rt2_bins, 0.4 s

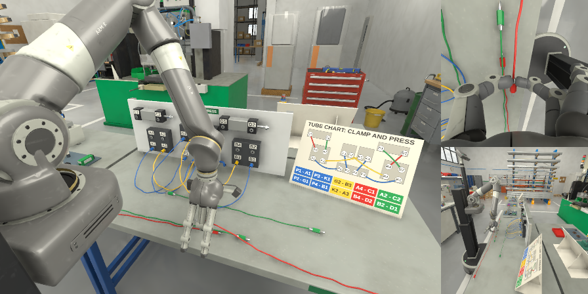R 329 -223 854, -6 1 -100, -99 10 6, 3, tips 0 -15 158, 30 113 166, 0 11 160, -30 114 165. Base. Camera -166 -378 1392, 87 19 -45, 21 -98 -2

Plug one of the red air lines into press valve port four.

0 165 125 147 129 139 70 255 128 130 127 128 126 129 128 126 127 128 126 129 128 128 128
